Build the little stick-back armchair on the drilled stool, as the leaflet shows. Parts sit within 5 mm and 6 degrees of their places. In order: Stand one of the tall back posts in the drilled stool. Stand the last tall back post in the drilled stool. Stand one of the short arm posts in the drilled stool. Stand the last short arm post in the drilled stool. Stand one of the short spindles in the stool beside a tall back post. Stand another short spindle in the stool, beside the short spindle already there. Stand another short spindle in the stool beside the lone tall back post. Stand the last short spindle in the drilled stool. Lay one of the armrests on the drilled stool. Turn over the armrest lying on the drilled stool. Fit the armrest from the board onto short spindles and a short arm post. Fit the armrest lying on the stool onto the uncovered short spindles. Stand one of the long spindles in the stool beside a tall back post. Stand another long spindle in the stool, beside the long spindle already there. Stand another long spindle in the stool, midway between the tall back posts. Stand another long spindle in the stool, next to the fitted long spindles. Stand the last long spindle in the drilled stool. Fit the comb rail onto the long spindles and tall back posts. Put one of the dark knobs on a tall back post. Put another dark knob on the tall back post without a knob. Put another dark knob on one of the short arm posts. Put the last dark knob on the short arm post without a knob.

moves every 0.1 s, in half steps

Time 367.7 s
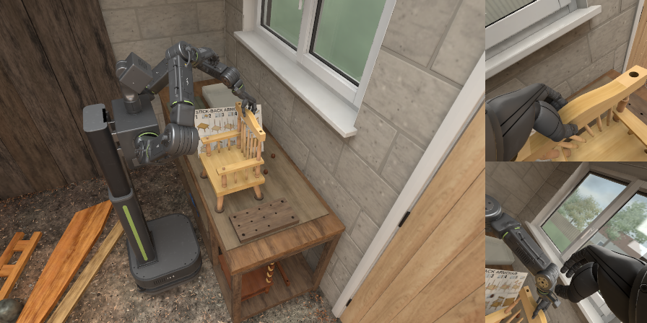C543 R470627523524588541544452576021t512523604i518556605m503556605r489557602l477558592e456643426 L512697543496595469407485466021t512479604i517445605m503445605r489445602l476447592e428648590

L495540503e503508503
L495542503t500479493m500505498e505508504
L494538504e506508502
L495532503
L495528503
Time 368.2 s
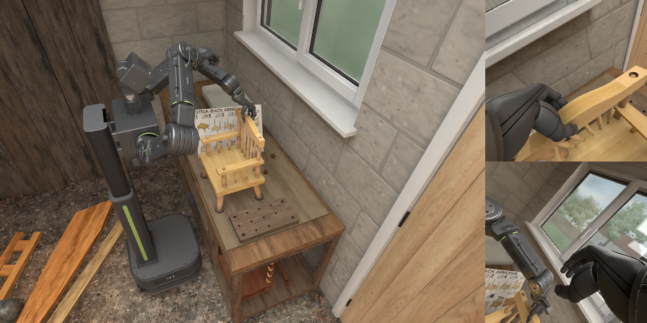C543 R470627523524588541544452576021t512523604i518556605m503556605r489557602l477558592e456643426 L512706543496595469407485466021t512479604i517445605m503445605r489445602l476447592e429650591

L498524499
L499520497
L499512497
L498506499
hold
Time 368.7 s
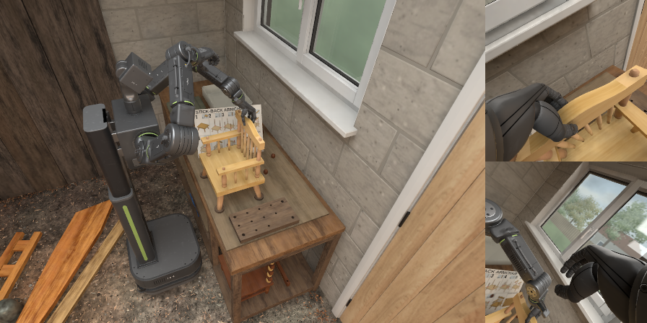C543 R470627523524588541544452576021t512523604i518556605m503556605r489557602l477558592e456643426 L512709543496595469407485466021t512479604i517445605m503445605r489445602l476447592e430651591

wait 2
Lt500484496i500508498m500504499r501502500l501501500
Lt500495499i500503500m500501500r500501500
Lt500501500i500499500m500499500r500499500l500499500
Lt500501500i500499500m500499500r500498500l500498500
Lt500501500i500498500m500498500r500497500l500497500
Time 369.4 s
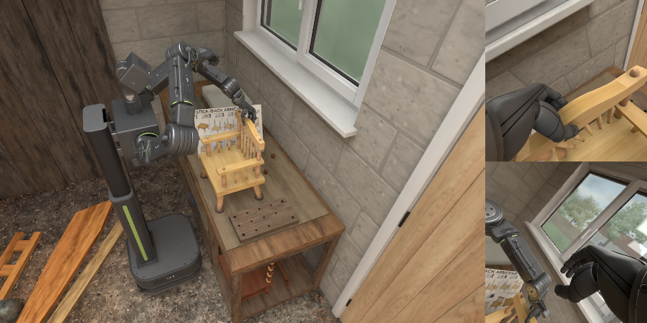C543 R470627523524588541544452576021t512523604i518556605m503556605r489557602l477558592e456643426 L512709543496595469407485466024t512481605i517444605m503444605r490444602l476446592e430651591

Lt500502500i500497500m500497500r500497500l500497500
Lt500504500i500495500m500495500r500494500l500494500
Lt500503500l500491499
Lt500501500
hold
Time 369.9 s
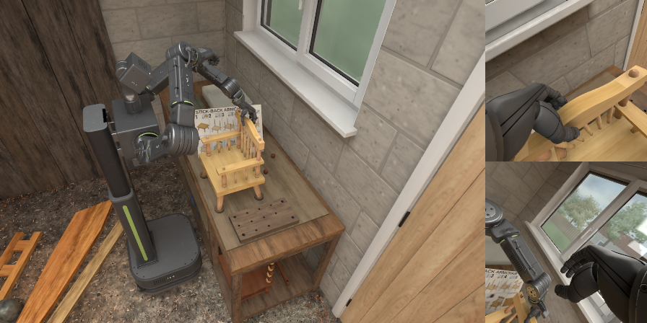C543 R470627523524588541544452576021t512523604i518556605m503556605r489557602l477558592e456643426 L512709543496595469407485466033t512484605i517439606m503439605r490438602l476437592e430651591

Lt501501500i500498500m500498501r500498500l500497500
L497488501t500502500i500497500m500497501r500497500l500497500
L496474501m500497500r500498500
L496460501t500501500
L496452501
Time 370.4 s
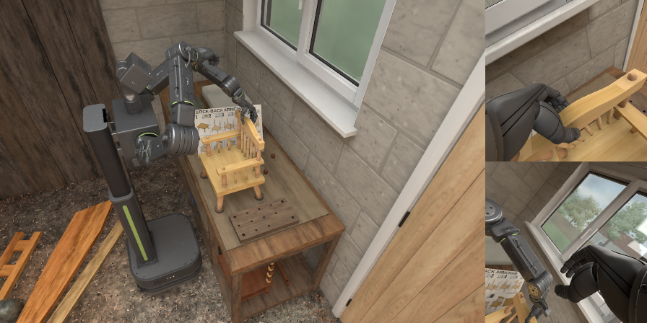C543 R471627523524588541544452576021t512523604i518556605m503556605r489557602l477558592e456643426 L512706543496595469407485466037t512486605i517436606m503435605r490435602l476433592e429650591

L497460501
L497474501
L497488501
L497494501
L497496501
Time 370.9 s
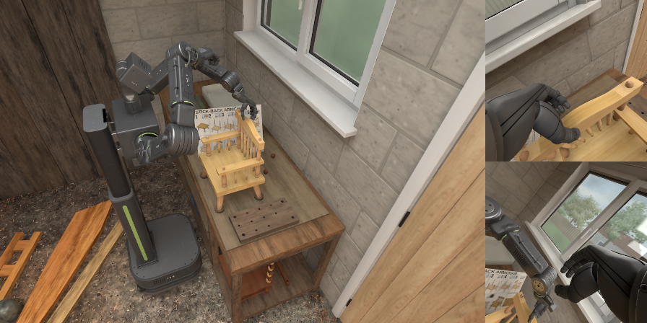C543 R470627523524588542544452576021t512523604i518556605m503556605r489557602l477558592e456643426 L512701543496595469407485466037t512486605i517435606m503435605r490435602l476433591e429649591

hold
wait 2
Lt500501500i500499500
Lt500506501i501493501m501496501r500505498l501501500
Lt500515501i501484501m501488502r501519489l502513498
Lt500521500i502482500m502480501r501528473l505531485
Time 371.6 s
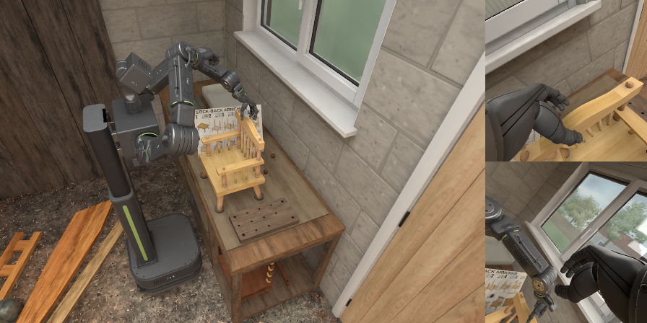C543 R470627523524588541544452576021t512523604i518556605m503556605r489557602l477558592e456643426 L512701543496595469407485466050t512492606i518428607m504431606r490443599l477437591e429649591

Lt500518498i502483498m502480499r502524460l505531469
Ll506519465
Lr500502483l502504476
Lt500502499r500500494l500501490
Lr500500496
